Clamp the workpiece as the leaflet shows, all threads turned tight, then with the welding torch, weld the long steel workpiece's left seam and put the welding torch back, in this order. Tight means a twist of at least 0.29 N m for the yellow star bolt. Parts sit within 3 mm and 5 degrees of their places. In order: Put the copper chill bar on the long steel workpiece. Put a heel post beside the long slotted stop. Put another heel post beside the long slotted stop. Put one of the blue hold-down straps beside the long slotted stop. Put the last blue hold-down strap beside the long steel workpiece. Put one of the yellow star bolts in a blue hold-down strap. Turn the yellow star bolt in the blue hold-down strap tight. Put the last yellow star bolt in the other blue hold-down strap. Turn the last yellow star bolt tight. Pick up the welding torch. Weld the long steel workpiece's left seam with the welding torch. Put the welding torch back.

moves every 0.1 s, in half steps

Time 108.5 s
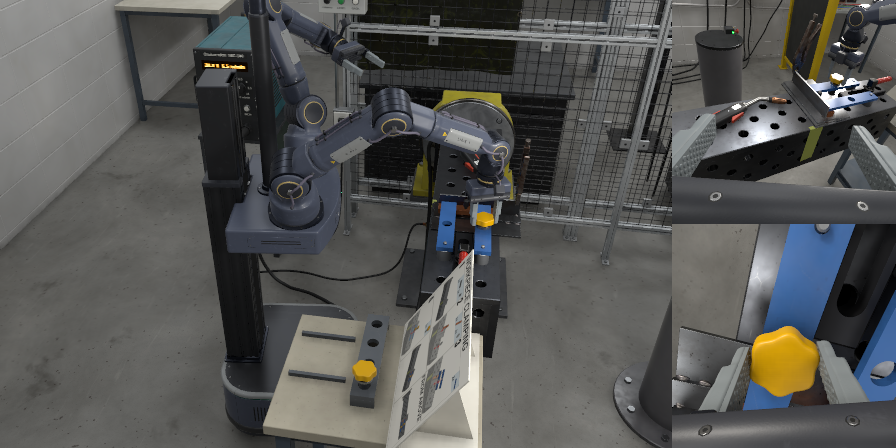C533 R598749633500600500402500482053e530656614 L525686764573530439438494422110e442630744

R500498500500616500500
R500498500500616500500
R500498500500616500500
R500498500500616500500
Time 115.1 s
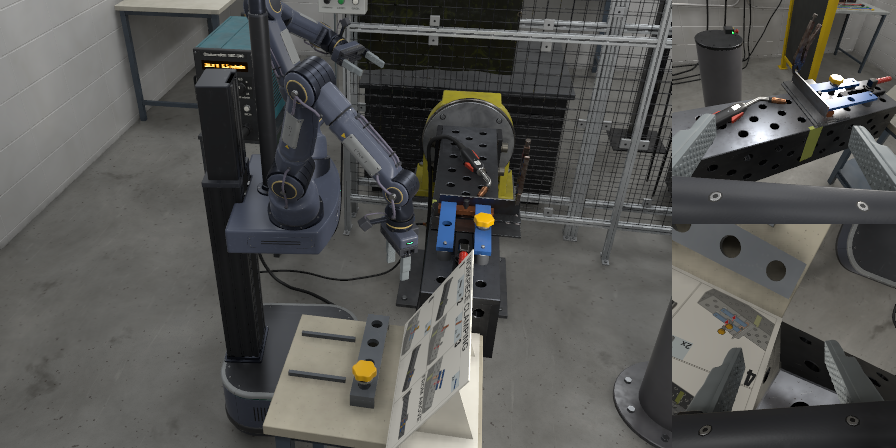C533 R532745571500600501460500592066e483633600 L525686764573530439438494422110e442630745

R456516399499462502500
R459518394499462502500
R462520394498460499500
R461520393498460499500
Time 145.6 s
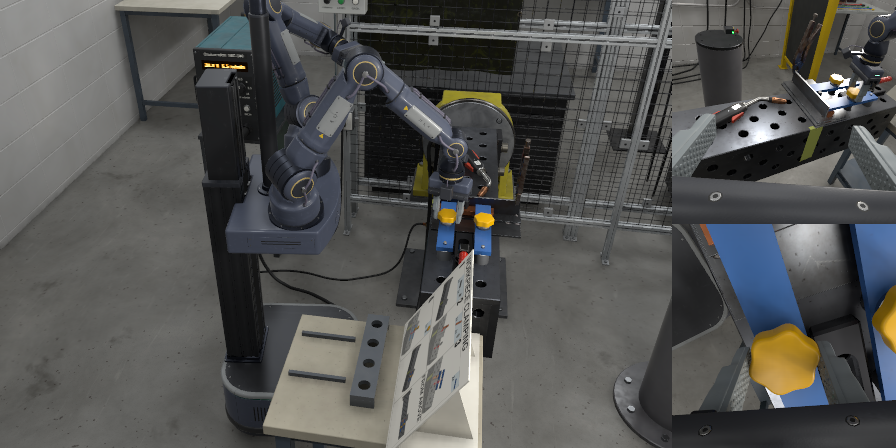C533 R573749638500600500586500450053e514639641 L526686764573530439438494422110e442630744

R497498501501618498500
R497498501500616500500
R497498501500608500500
R498498499500570500500
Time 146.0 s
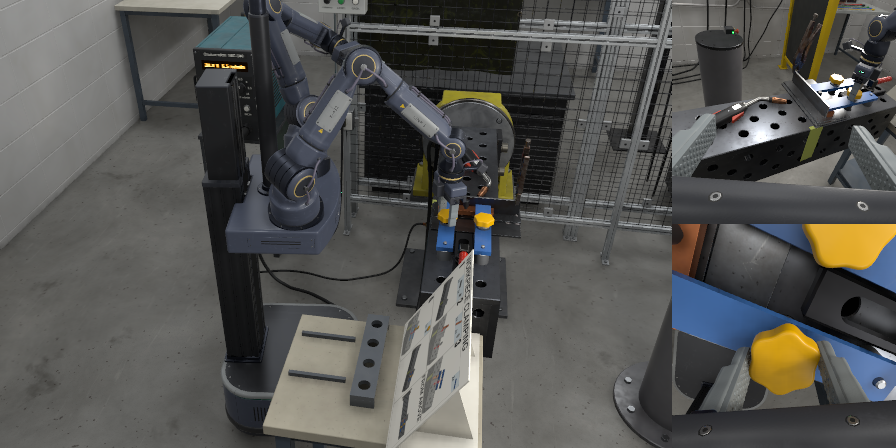C533 R573749638500600500521500402053e514641652 L525686764573530439438494422110e442630744

R498498499500526500500
hold
hold
R498498499500500500510
hold
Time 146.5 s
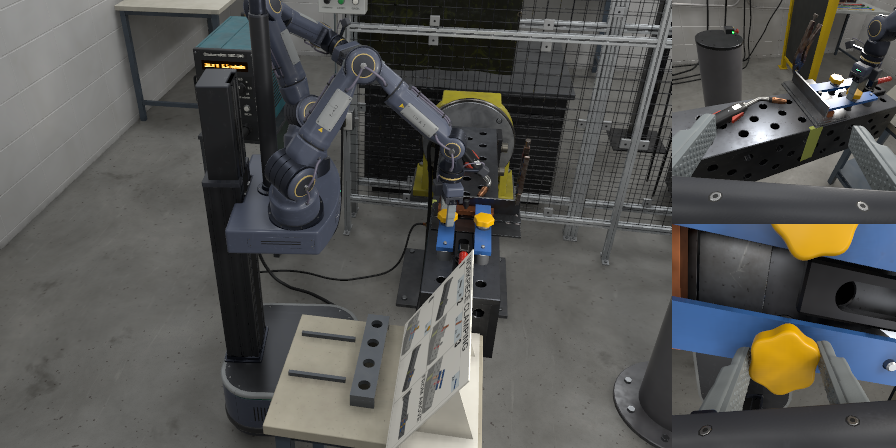C533 R573749638500600500510500400053e514642653 L525686764573530439438494422110e442630744

hold
hold
R498498499500492500500
R498500499500454500500
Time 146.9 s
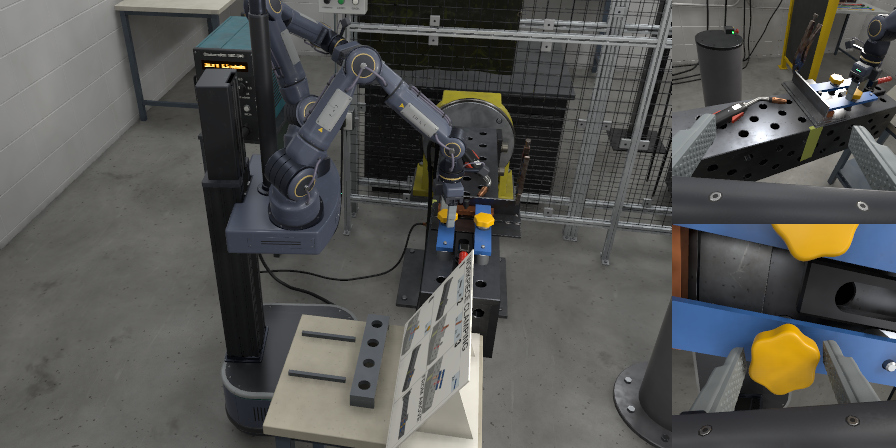C533 R573749638500600500511500401063e514642653 L525686764573530439438494422110e442630744

R498500499500412500500
R497498498500388500500
R497498498500384500500
R498498499500384500500
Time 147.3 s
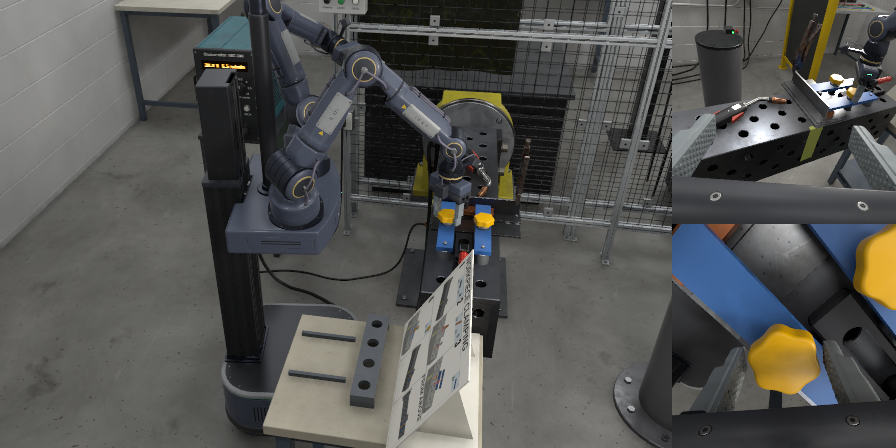C533 R573749638500600499566500425063e514640644 L525686764573530439438494422110e442630744

R498498499500384500500
R498498499500384500500
R498500499500384500500
R498500499500386500500
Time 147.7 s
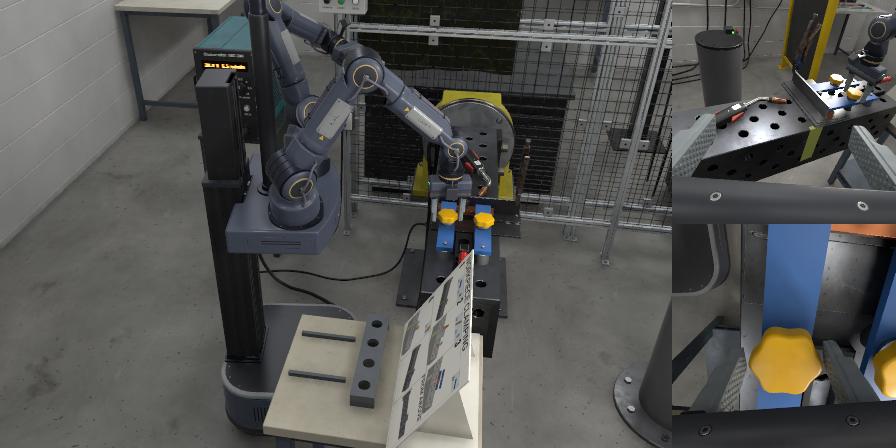C533 R573749638500600499600500500063e514639635 L525686764573530439438494422110e442630744

R498498499502386501500
R498498499502384501500
R498498499500386500500
R498498499500384500500
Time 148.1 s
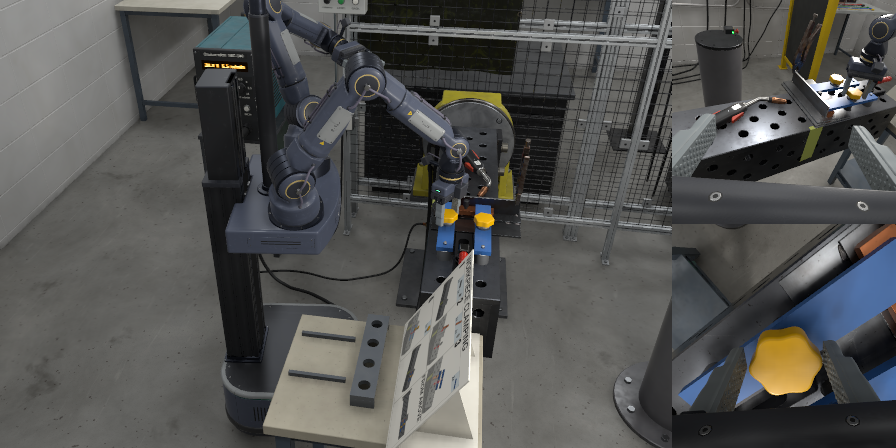C533 R573749638500600500560500580063e514640626 L525686764573530439438494422110e442630744

R498498499500382500500
R498500499500382500500
R497500501500386500500
R497498501500384500500
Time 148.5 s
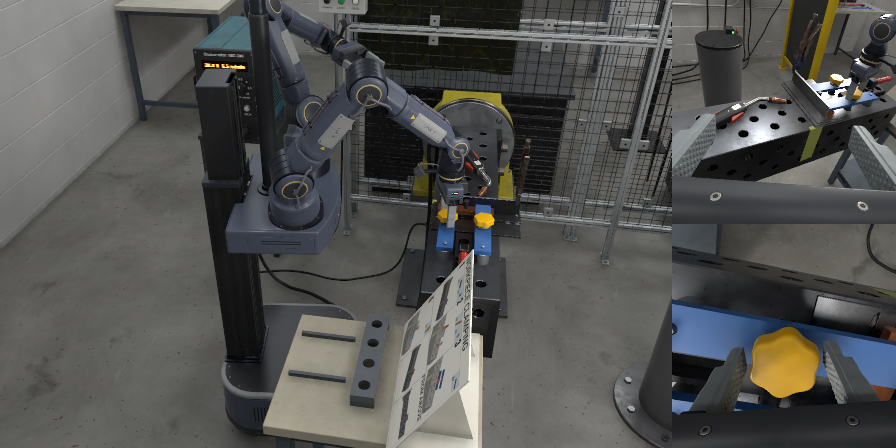C533 R573749638500600500480500598063e515641619 L525686764573530439438494422110e442630744

R498498499500382500500
R498500499500384500500
R498500499500384500500
R498498499498384499500
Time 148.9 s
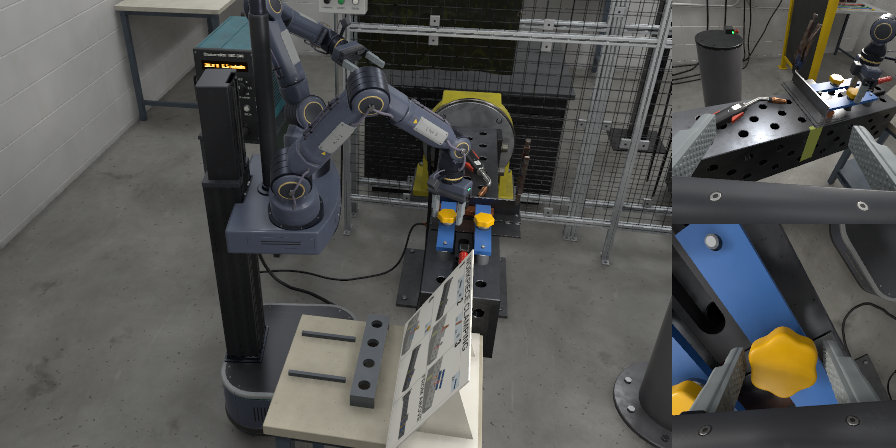C533 R573749638500600500419500559063e516644612 L525686764573530439438494422110e442630744

R498498499498386499500
R497500501500384500500
R498500499500382500500
R498498499500384500500
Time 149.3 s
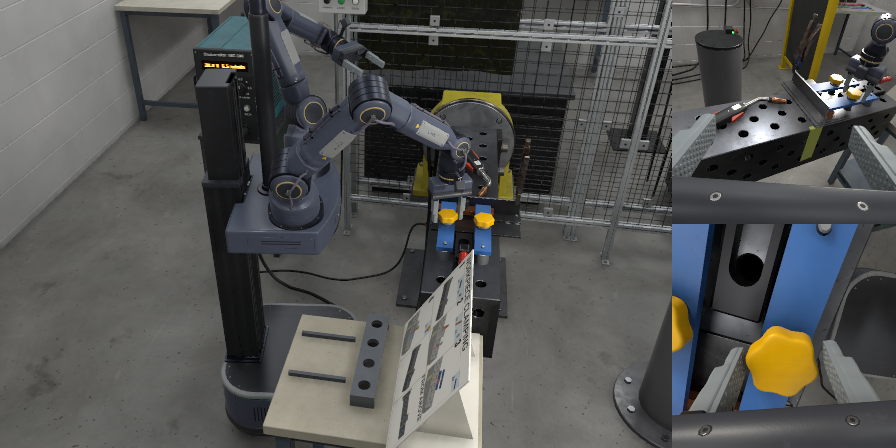C533 R573749638500600500402500480063e517646606 L525686764573530439438494422110e442630744

R497498498499384502500
R498498499500382500500
R498500499500382500500
R497500501500384500500
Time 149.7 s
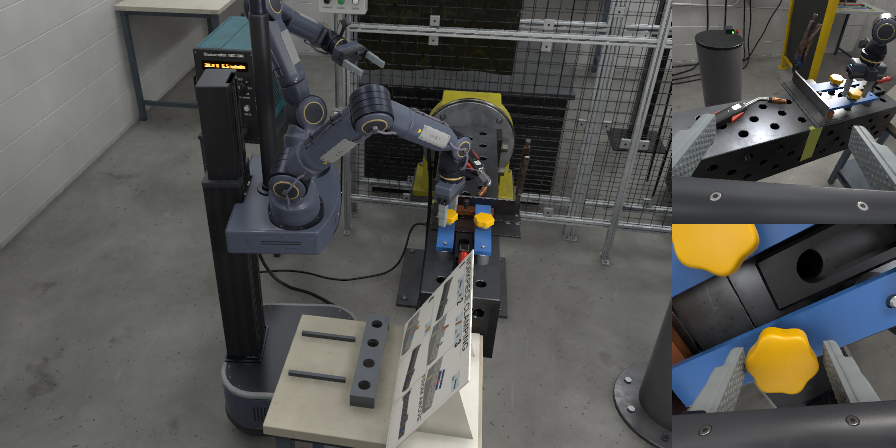C533 R573749638500600500459500409063e517650600 L525686764573530439438494422110e442630744

R497500501500392500500
R497498501500430500500
hold
hold
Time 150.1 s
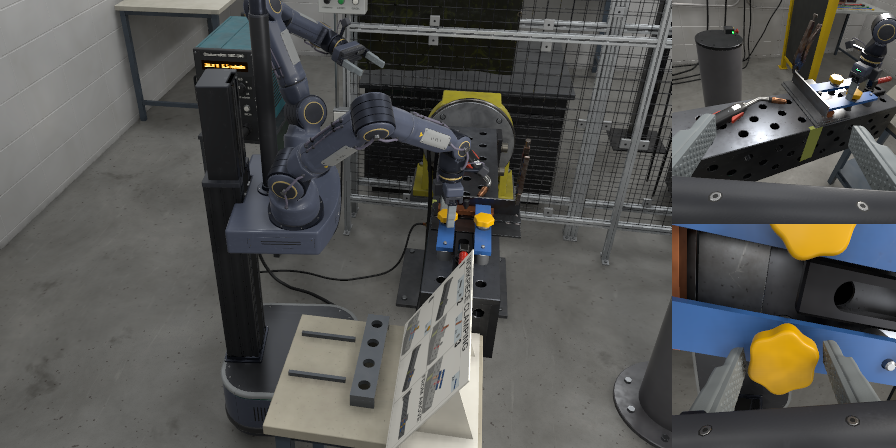C533 R573749638500600499510499400063e518652597 L526686764573530439438494422110e442630744

hold
R498498499500500500460
R498498499500500500460
R498498499500500500460
hold
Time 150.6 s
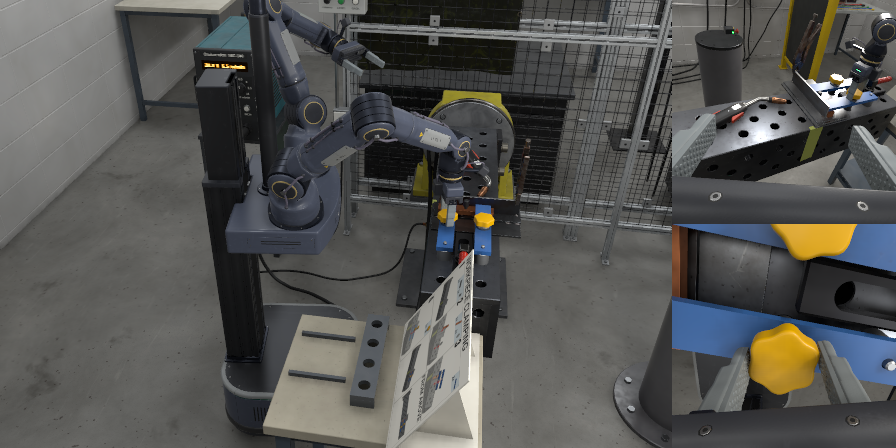C533 R573749638500600500510500400053e518652597 L525686764573530439438494422110e442630744

R498500499500500500460
R498500499500500500490
R498500499500526500490
R498500499501570498490
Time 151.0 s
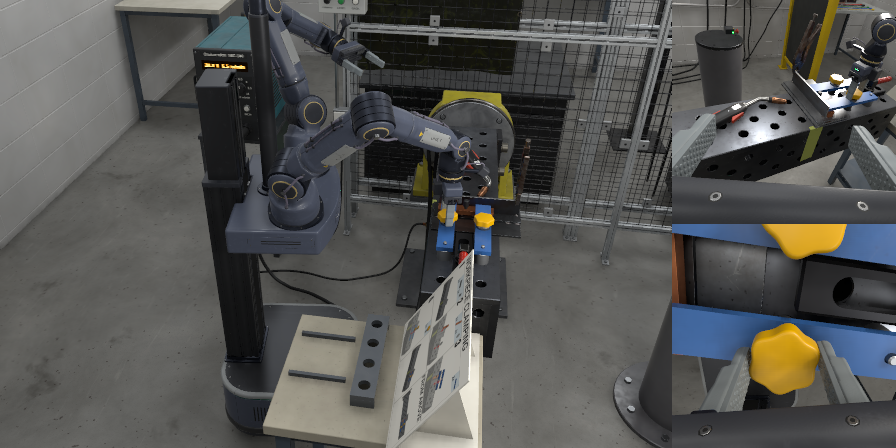C533 R573749638500600500504500400053e518652598 L525686764573530439438494422110e442630744

R498500499501604498500
R499500497501614498500
R499500497501616498500
R498500496499616497500
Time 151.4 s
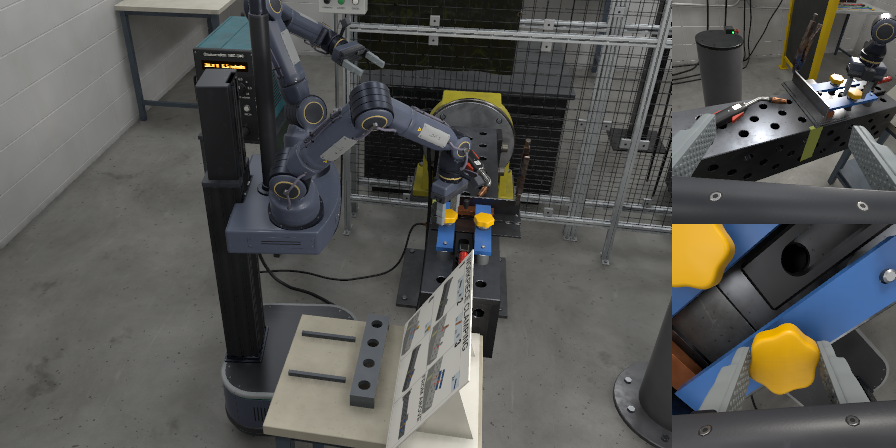C533 R573749638500600500433500426053e517649603 L525686764573530439438494422110e442630744

R498500496498618499500
R498500496498618499500
R498500496498616499500
R496500495498616499500
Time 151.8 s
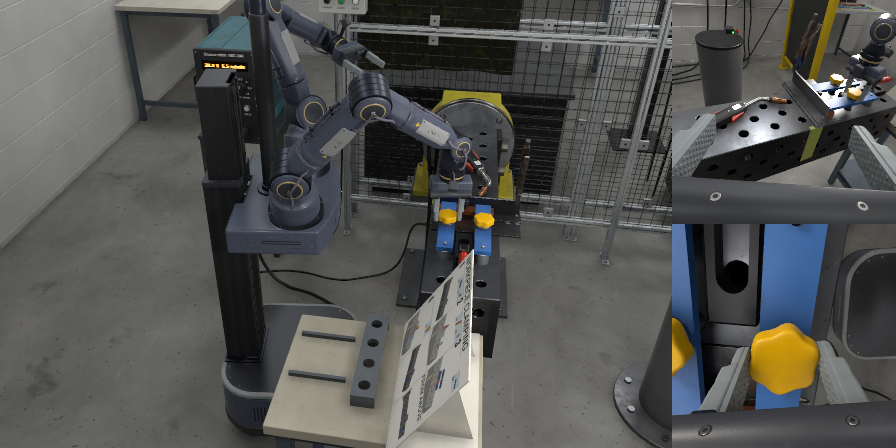C533 R573749638500600500401500511053e517645609 L526686764573530439438494422110e442630744

R496500495498618499500
R496500495498618499500
R493500496498618499500
R493500496498616499500
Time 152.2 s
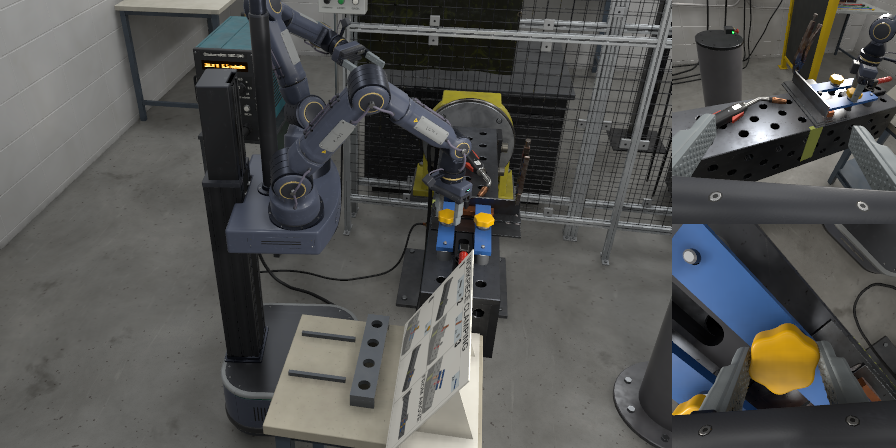C533 R574749638500600500442500581053e516643615 L526686764573530439438494422110e442630744

R493500496498618499500
R493500496498618499500
R492500497498618499500
R492500497498614499500
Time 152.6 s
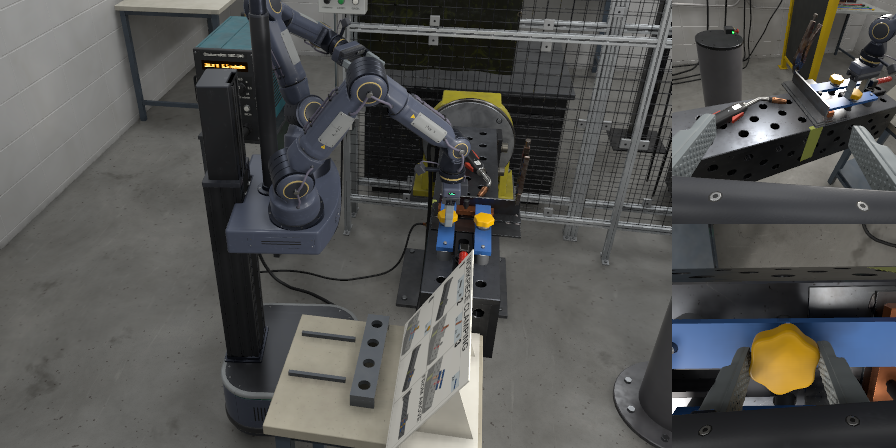C533 R574750638500600500521500598053e515641622 L526686764573530439438494422110e442630744

R492500497500618500500
R493500500500618500500
R493500500500616500500
R493500500500616500500
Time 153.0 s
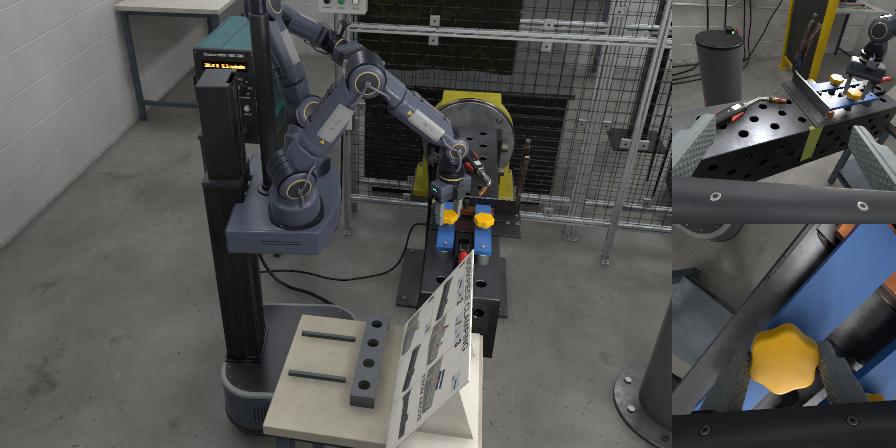C533 R574750638500600500587500549053e515639630 L526686764573530439438494422110e442630744

R493500500500616500500
R494500501500616500500
R494500501500618500500
R494500501500616500500e500502540
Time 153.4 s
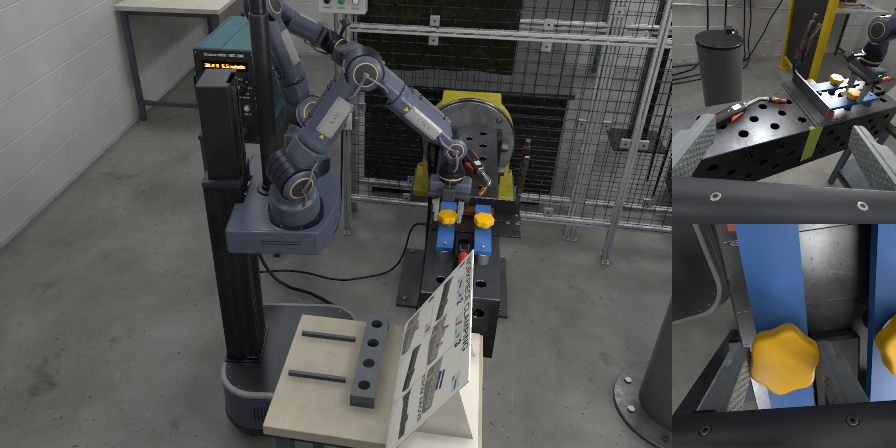C533 R573750638500600500595500468053e514639639 L525686764573530439438494422110e442630744

R496500502500614500500
R497500501500618500500
R497500501500618500500
R497500501500614500500
